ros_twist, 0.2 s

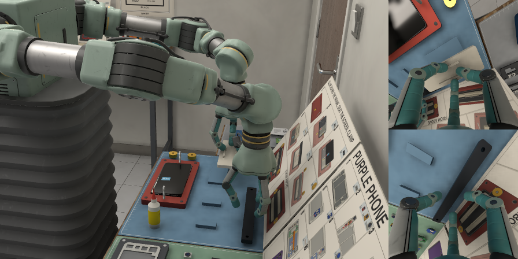R 606 -124 45, 1 0 -100, 100 0 1, 50, tips 0 -33 147, 28 16 147, -29 16 147. L 539 86 87, 2 1 -100, 0 100 1, 24, tips 0 15 143, 21 -8 146, -22 -8 146. Base. Camera 611 -965 583, -15 91 -40, 99 17 2

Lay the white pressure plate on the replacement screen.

right_twist: {linear: {x: 0.000, y: 0.000, z: 0.000}, angular: {x: 0.00, y: 0.00, z: 0.00}}
right_gripper: {position: 0.050}
right_thumb: {thumb_x: 0.000, thumb_y: 0.000, thumb_z: 0.000}
right_index: {index_x: 0.000, index_y: 0.000, index_z: 0.000}
right_middle: {middle_x: 0.000, middle_y: 0.000, middle_z: 0.000}
left_twist: {linear: {x: -0.219, y: -0.120, z: -0.003}, angular: {x: -0.03, y: -0.05, z: 0.00}}
left_gripper: {position: 0.009}
left_thumb: {thumb_x: 0.000, thumb_y: 0.000, thumb_z: 0.000}
left_index: {index_x: 0.000, index_y: 0.000, index_z: 0.000}
left_middle: {middle_x: 0.000, middle_y: 0.000, middle_z: 0.000}
cmd_vel: {linear: {x: 0.000, y: 0.000}, angular: {z: 0.00}}
